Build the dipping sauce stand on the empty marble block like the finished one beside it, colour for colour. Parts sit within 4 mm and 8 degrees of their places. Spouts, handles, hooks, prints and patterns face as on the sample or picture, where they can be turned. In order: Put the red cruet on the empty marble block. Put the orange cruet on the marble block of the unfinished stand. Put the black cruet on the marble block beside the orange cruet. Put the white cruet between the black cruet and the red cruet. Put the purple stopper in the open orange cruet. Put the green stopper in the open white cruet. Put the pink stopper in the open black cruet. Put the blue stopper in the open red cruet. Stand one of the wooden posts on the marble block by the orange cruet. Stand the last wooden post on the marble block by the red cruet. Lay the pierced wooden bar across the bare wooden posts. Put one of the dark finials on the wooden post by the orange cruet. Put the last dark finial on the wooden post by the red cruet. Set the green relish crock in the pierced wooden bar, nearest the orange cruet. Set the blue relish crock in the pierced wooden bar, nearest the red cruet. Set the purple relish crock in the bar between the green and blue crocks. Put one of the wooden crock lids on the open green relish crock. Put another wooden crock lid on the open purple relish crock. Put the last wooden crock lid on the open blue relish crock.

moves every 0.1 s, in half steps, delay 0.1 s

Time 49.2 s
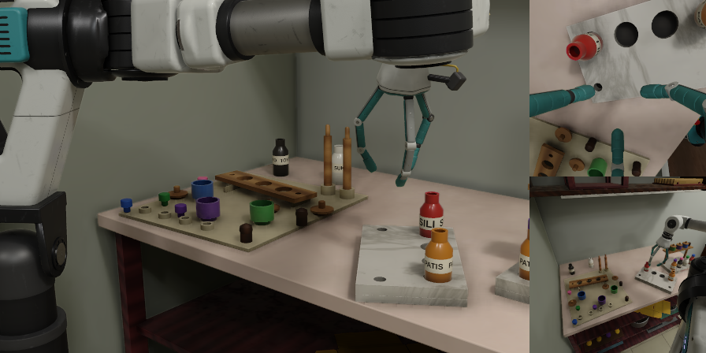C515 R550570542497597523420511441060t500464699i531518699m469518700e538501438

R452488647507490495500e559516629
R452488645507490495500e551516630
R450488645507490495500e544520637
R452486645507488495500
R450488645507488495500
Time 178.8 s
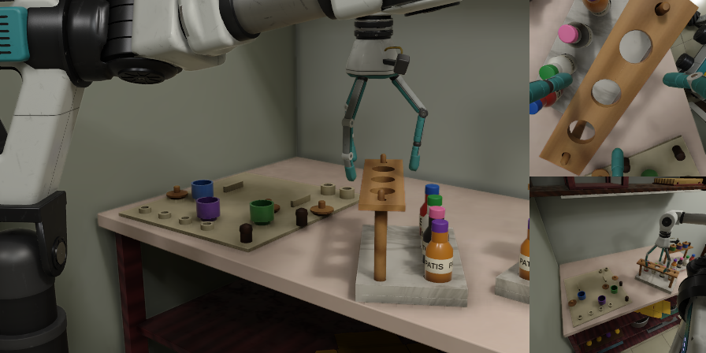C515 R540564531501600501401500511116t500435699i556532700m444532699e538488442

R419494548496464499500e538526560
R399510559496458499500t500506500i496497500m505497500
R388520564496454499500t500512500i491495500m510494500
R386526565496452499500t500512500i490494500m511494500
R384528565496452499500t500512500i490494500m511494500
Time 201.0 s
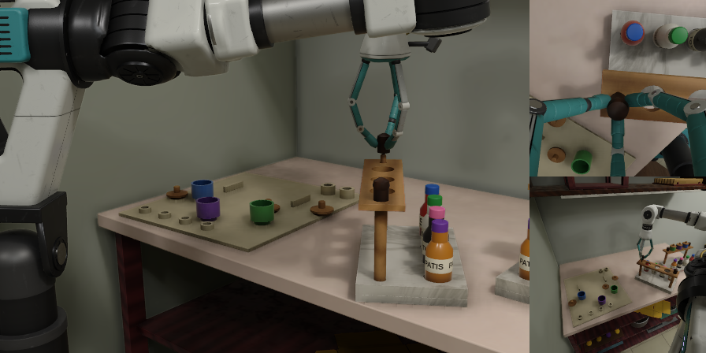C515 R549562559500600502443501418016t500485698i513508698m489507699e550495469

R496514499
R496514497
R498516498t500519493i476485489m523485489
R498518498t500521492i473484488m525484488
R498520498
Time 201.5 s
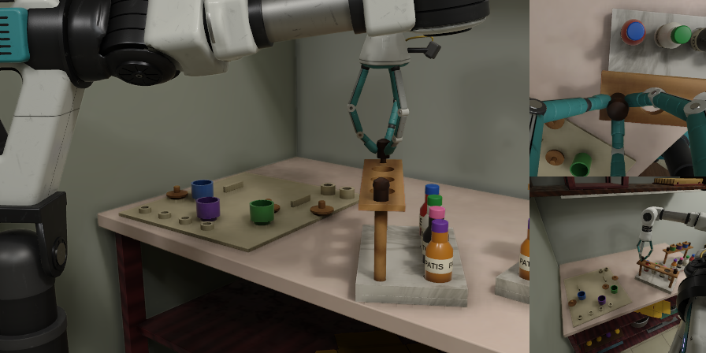C515 R549565559500600502443501418016t500485698i513508698m489506698e550495468

R498520498i474483488
R499520496
R499518496
R499518496
hold
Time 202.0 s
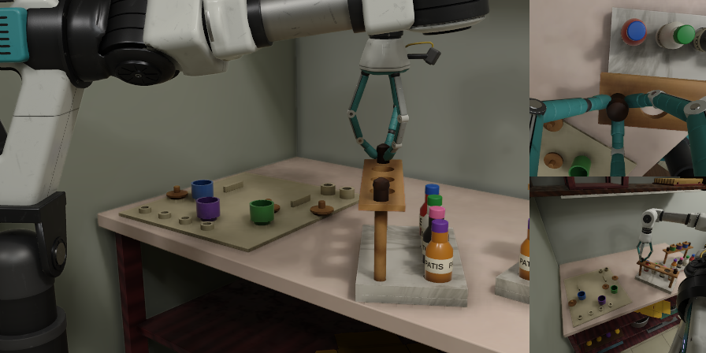C515 R549567559500600502443502418015t500485698i512507698m489506698e549495468

hold
Ri474485488m527485487
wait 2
R498510498
R498502498
R498500500
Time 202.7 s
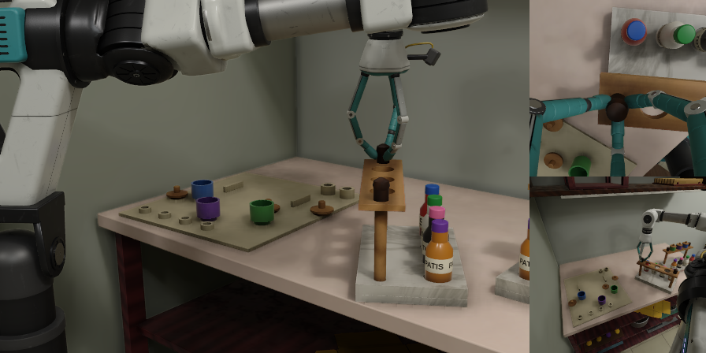C515 R549567559500600503443502418015t500485698i512508697m489506698e549495468

R498500500t500516494i481488492m520488491
Rt500505499i493496498m507496498
R496500497t500499500i501500500m499500500
Rt500499500i501500500m499500500
Rt500498500i501501500m499501500
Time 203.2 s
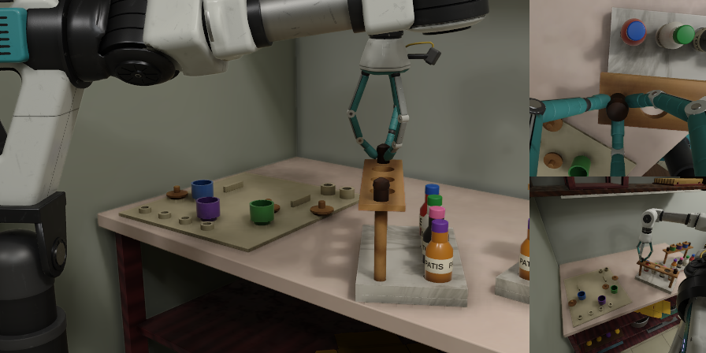C515 R549567559500600502443501418018t500484698i513508698m488507698e550495468

Rt500498500i501501500m499501500
Rt500497500i502501500m498502500
Rm498501500
R498496500i503501500m495503500
Rt500498501i503501501m495502501
R498494500t500498501i503501501m496502501
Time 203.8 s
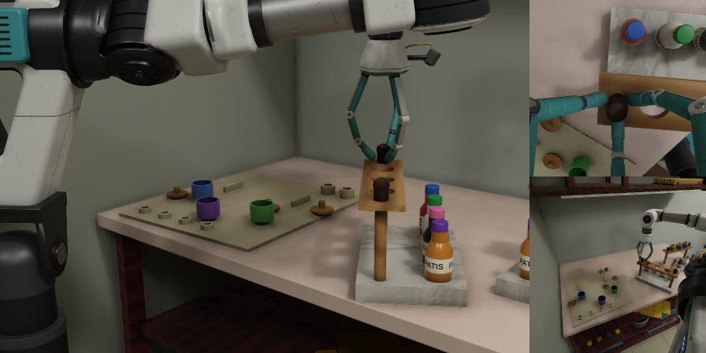C515 R549568559500600502443501418026t500480698i516510698m485509698e549495468

R496478497t500498501i503501501
R496458497
R496430497500494500500t500499500m499501500
R494414499500486500500
R485424504498482500500
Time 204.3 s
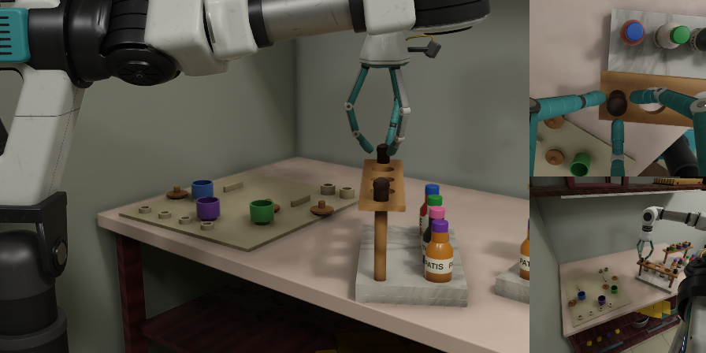C515 R549561559500600502444501417033t500477699i520511699m480511699e550495468

R472448512498478500500
R446482525498472498500
R424510540500466498500
R402532549500458498500
R391544556500454500500t500497500i503502500m497501500
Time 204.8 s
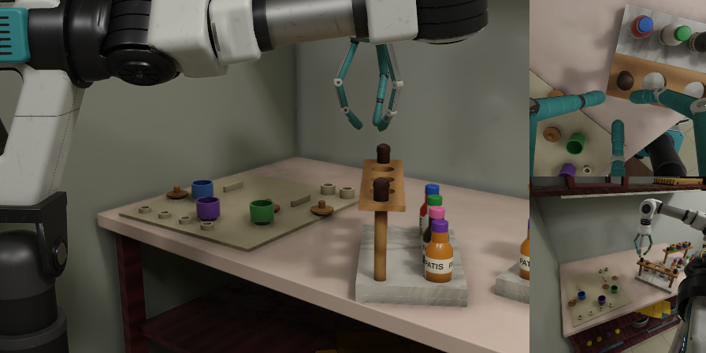C515 R543554562500600501457501410033t500477699i520511699m480512699e551498474

R387552557498450500500t500491500i508505500m492504500
R387556557498450500500t500486500i512507500m488507500
R387558557500450500500e499564595
R388560555500450500500e493562594
R390562556500450500500t500499500e490558591
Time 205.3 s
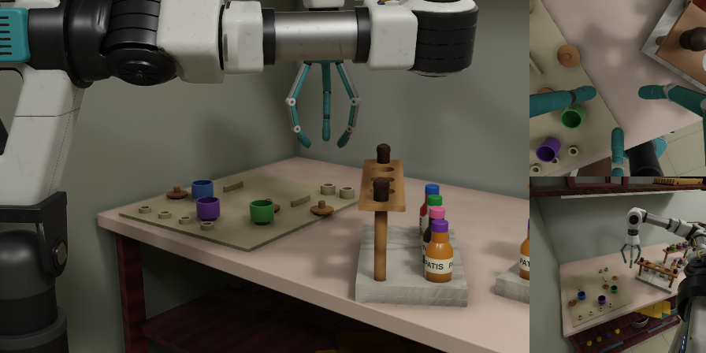C515 R522565573500600500488500401059t500464699i531518699m469518699e553511492

R390564554500450500500
R394568554500450500500
R398570551500450500500
R418570539500456500500
R442568528500462500500
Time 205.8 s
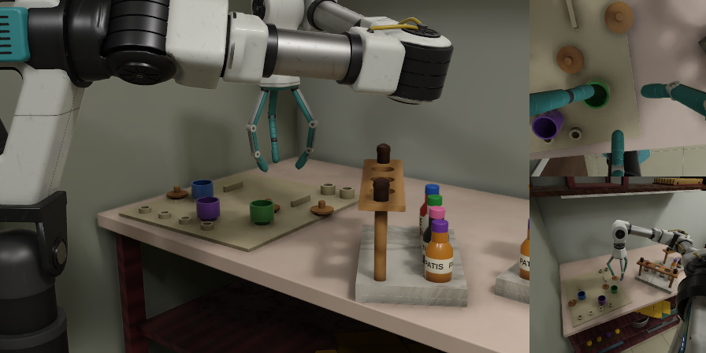C515 R500579585500600500525500403062t500463699i532518699m468519699e548526515

R466564514502470500500
R483556504502478500500
R494540499502486500500
hold
hold
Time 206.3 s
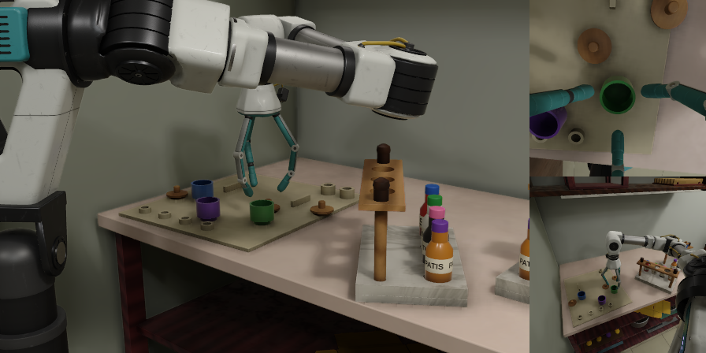C515 R494591588500600500542500409062t500463699i532518699m468519699e546530517

hold
hold
R496506497
R496516497
R496532497
R498540498
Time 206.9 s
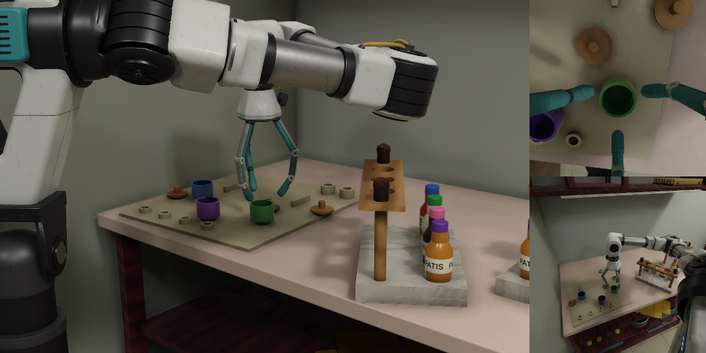C515 R494593588500600500542500409062t500463699i532518699m468519699e546530517

R498542498
R498536498
R498522498500500500500
hold
hold
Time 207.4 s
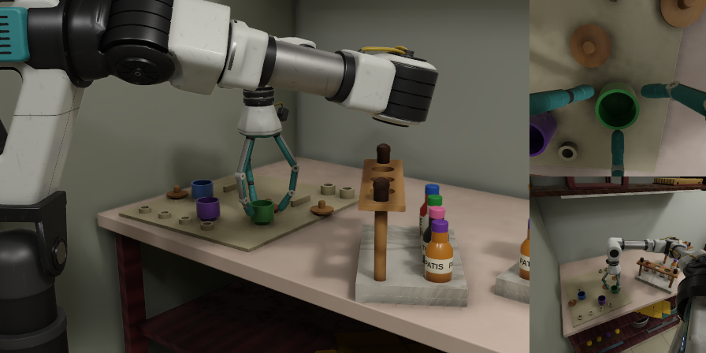C515 R494600588500600500542500409062t500463699i532518699m468519699e546532516

Rt500502500i498499500m502499500
Rt500505500i496498500m504498500
R496498499
Rt500505500i496498500m504498500
Rt500505500i496498500m504497500
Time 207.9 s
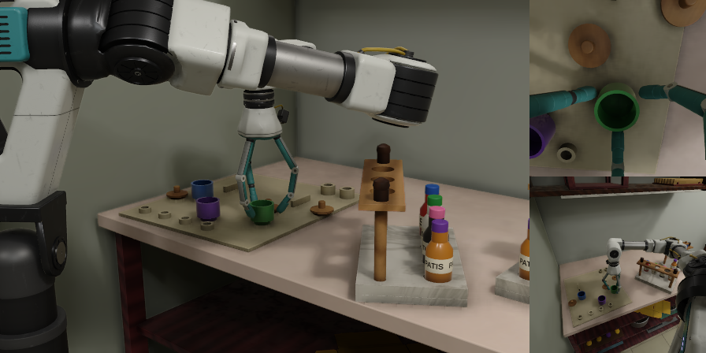C515 R494600588500600500542500409054t500467699i529517699m471517699e546532516

Rt500505500i496498500m504497500
Rt500505500i496498500m504497500
Rt500500501i496498500m504498500
Rt500502499i497498499m504498499
R498498498t500507498i491494498m509495498
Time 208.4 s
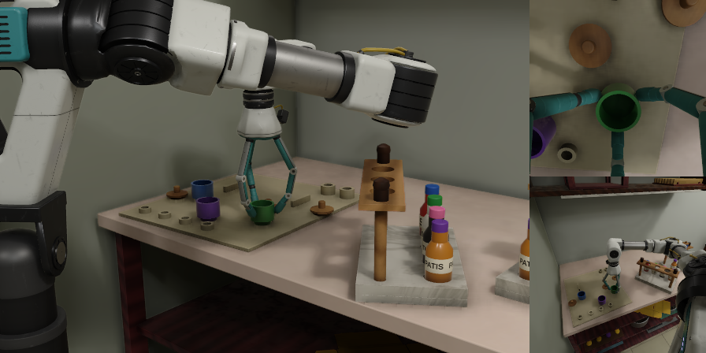C515 R494600588500600500542500409046t500471700i525515700m475515700e546532516

Rt500513496i486491495m515492495
Rt500513497i484491495m516491495
hold
hold
R498478498500502500500
R498458498500504500500t500511497
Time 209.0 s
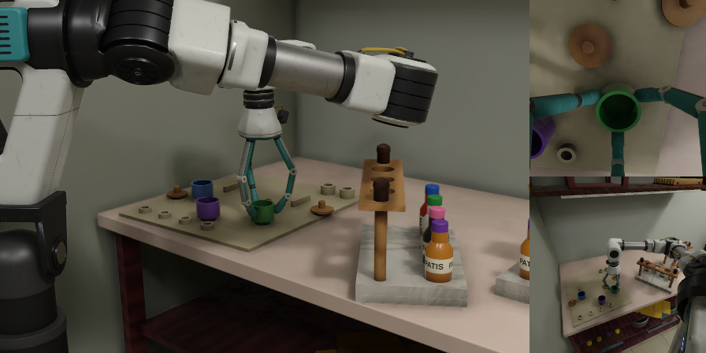C515 R494600588500600500542500409043t500473699i524514699m476514699e546532516

R501440494500508500500
R506434483500514500500
R522430459500520500500
R539426433498524500500
R555424409498528500500
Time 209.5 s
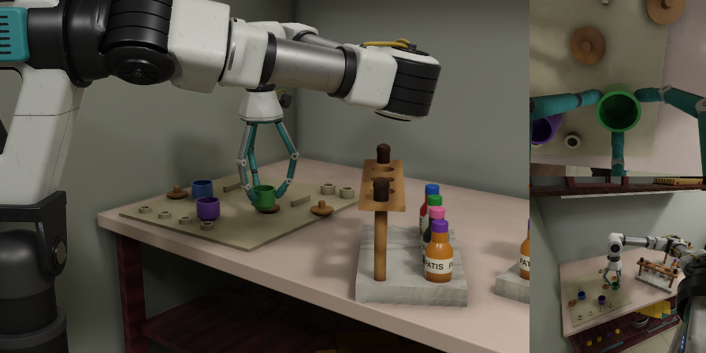C515 R495591586500600500537500407043t500473699i524514699m476514699e547529514

R563426393498532500500
R568430388500534500500
R568432384500534500500
R570432384500534500500
R570434382498532500500
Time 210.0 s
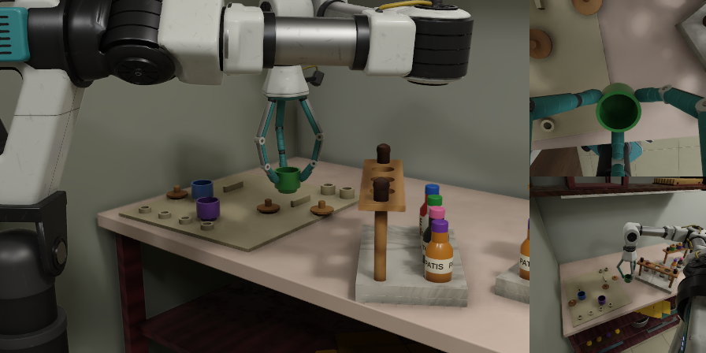C515 R509576564500600500514500401043t500473699i524514699m476514699e553506484

R570434382498534500500e456372333
R570436382498534500500
R570438382500534500500
R571440380500534500500
R573442381498532500500
